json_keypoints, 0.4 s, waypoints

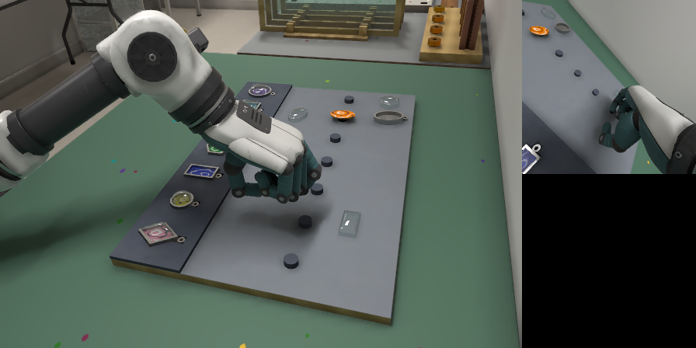R 566 -373 38, 0 0 -100, 92 -40 0, 13, tips 17 27 106, 17 67 107, 7 43 74, -10 40 66, -21 39 59. Base. Camera 434 -773 380, 23 78 -59, 94 -34 -8
{"arm": {"points": [566.7, -373.3, 157.7, 551.1, -366.7, 37.7, 581.5, -380.0, 37.6], "thumb": [17.4, 27.1, 106.5], "index": [17.2, 67.3, 107.3], "middle": [6.6, 43.4, 74.2], "ring": [-10.0, 40.1, 66.1], "little": [-21.1, 38.8, 59.5]}, "base": [0.0, 0.0, 0.000]}

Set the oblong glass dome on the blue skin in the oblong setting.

{"arm": {"points": [637.5, -429.2, 150.6, 623.9, -419.3, 30.6, 650.6, -439.9, 30.6], "thumb": [17.4, 26.8, 106.5], "index": [17.1, 67.7, 107.6], "middle": [6.6, 43.5, 74.4], "ring": [-10.1, 40.6, 66.2], "little": [-20.5, 38.8, 59.4]}, "base": [0.1, 0.1, 0.000]}
